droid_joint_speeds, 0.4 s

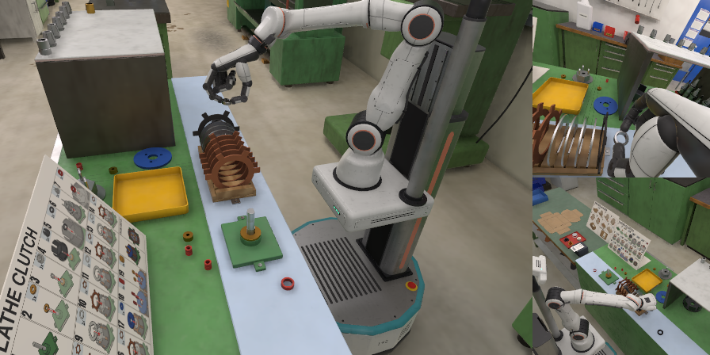R joints 40 -19 122 23 56 -47, 486 -170 991, 16 28 -95, 94 -35 6, 12, tips 24 43 155, 25 89 156, 9 64 90, -14 61 80, -31 60 73. Torso joints 338. Base. Camera 718 904 1498, -27 -76 -59, -95 31 4

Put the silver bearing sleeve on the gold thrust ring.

[-0.49, -0.11, -0.02, -0.04, 0.23, -0.10, 1.00, 0.000, 0.003, -0.001, 0.001, -0.006, 0.000, 0.000, 0.000, 0.000, 0.000, 0.000, 0.000, 0.000, 0.000, -0.002, 0.000, 0.000, 0.000, 0.000]
